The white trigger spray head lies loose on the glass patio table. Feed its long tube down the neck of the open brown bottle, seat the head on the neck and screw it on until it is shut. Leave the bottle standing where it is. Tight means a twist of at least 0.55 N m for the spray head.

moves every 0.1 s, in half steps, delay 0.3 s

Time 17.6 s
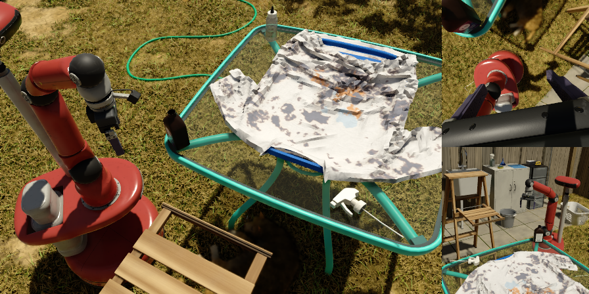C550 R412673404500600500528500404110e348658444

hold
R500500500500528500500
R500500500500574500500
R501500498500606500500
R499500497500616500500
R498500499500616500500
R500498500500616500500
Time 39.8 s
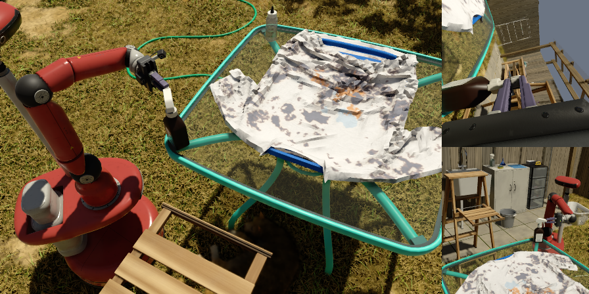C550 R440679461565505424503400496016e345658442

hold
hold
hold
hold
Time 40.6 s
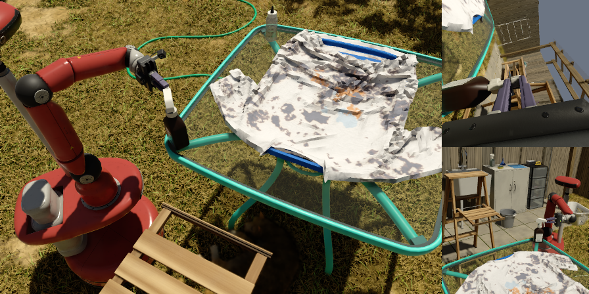C550 R440679461565505424503400496016e345658442

hold
hold
hold
hold
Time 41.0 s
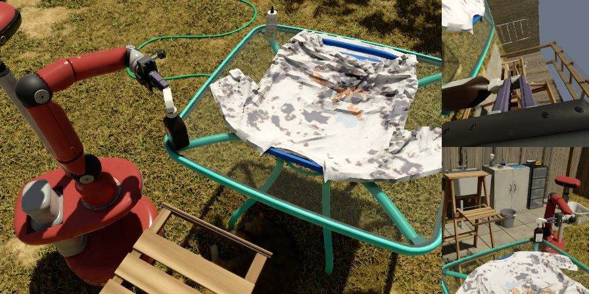C550 R440679461565505424503400496016e345658442

hold
hold
hold
hold
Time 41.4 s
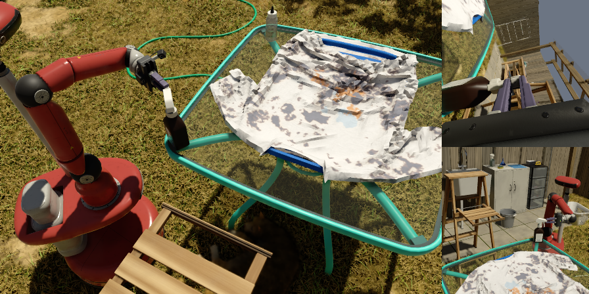C550 R440679461565505424503400496016e345658442

hold
hold
hold
hold
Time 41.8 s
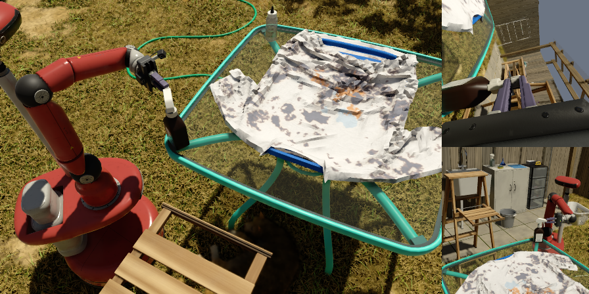C550 R440679461565505424503400496016e345658442

hold
hold
hold
hold
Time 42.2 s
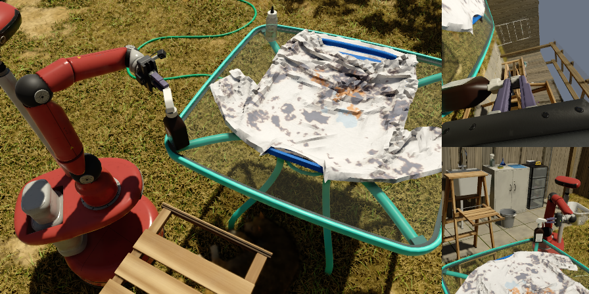C550 R440679461565505424503400496016e345658442

hold
hold
hold
R501504498502500501526
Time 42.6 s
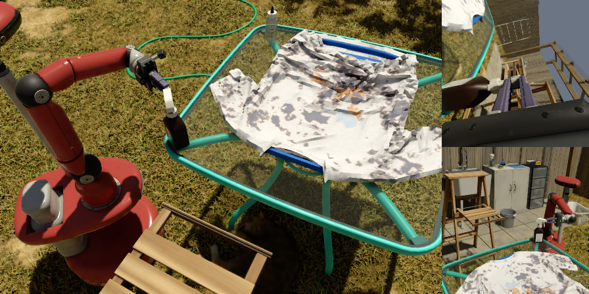C550 R440679461565505424503400496016e345658442

hold
hold
hold
R499498497502500501505
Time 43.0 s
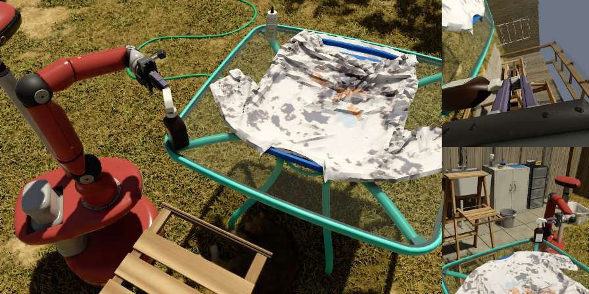C550 R440680461565505424503400496026e345658442

R498498499502498505500
R499498504504494512506
R498496506507488522500
R497496507511484528500e462502492
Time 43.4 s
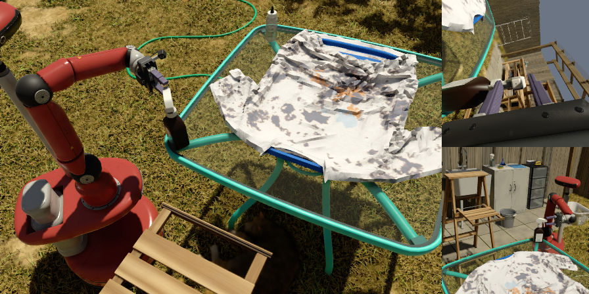C550 R440680461565506424503400495047e345658442

R499496504512482530500
R500498500511482532504
R501500496511480532500
R501500496511480532500
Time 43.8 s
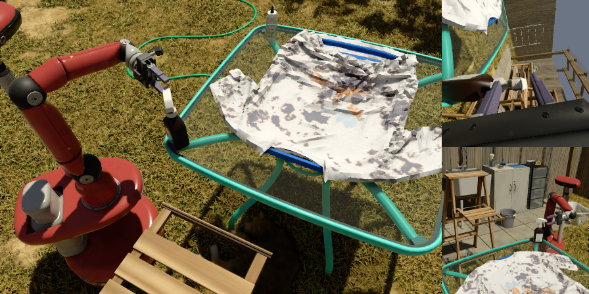C550 R439680462569521430520402491053e340658440

R501500496511482532500
R501500496511482532500
R501500496511482532500
R500500496510482530503
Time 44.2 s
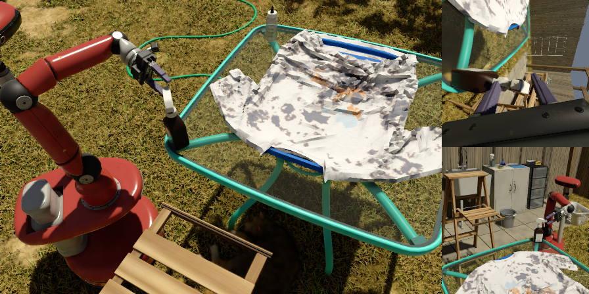C550 R440680462570542442543411488057e334659438

R500500494510480530500
R500500494511480532500
R502502490511480532500
R502506490511482532500
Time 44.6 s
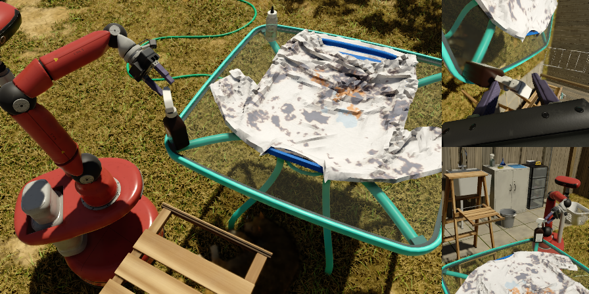C550 R440680462565561455564424489060e334659436

R501506485511482532500
R503508486511482532500
R504510484510482531500
R505510482510482531500
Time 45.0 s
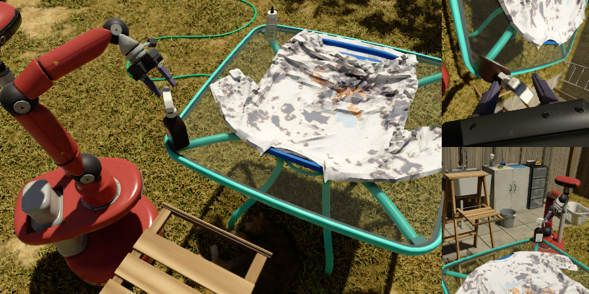C550 R440680460554578469581441493060e336659435

R503510480511482532500
R503510480511482532500
R503510480511482532500
R503512480511482532495
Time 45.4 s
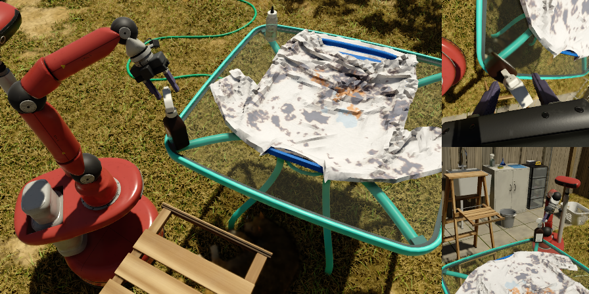C550 R441682457538591482592462501060e342658436

R503516475512482530500
R504522474510482530490
R504526474509484527500
R504526478507488522500
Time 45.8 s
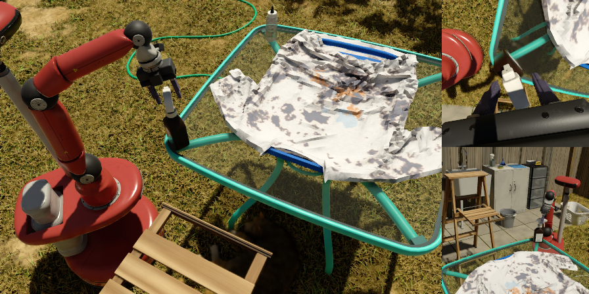C550 R442685453518598493598483511055e351658438

R501518485504494512500
hold
hold
hold
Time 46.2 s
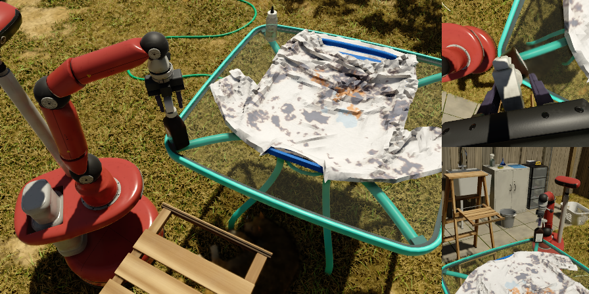C550 R443690449500600500598500521050e359658440

hold
hold
hold
hold
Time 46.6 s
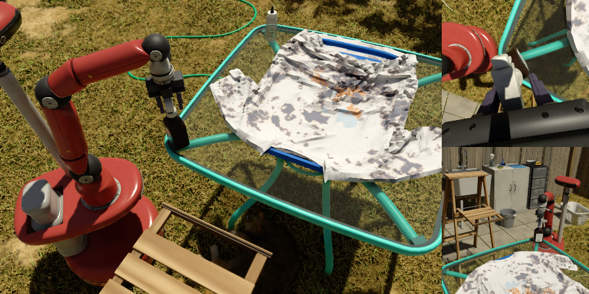C550 R443691448500600500598500521050e360658440

hold
hold
hold
hold
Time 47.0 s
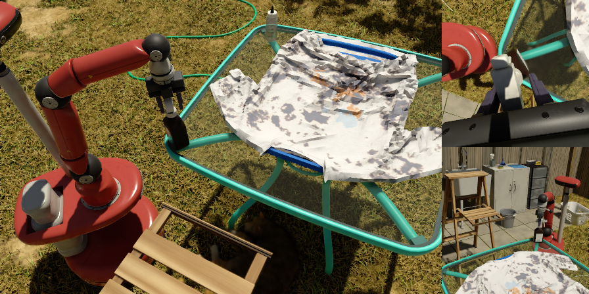C550 R443691448500600500598500521050e360658440

hold
hold
hold
hold
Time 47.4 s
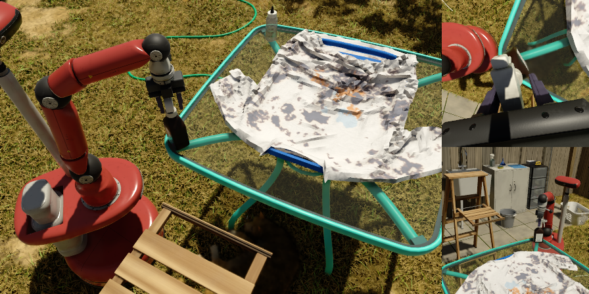C550 R443691448500600500598500521050e360658440

hold
hold
hold
hold
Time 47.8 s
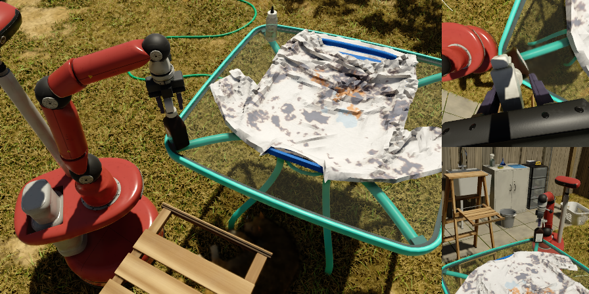C550 R443691448500600500598500521050e360658440

hold
hold
hold
hold
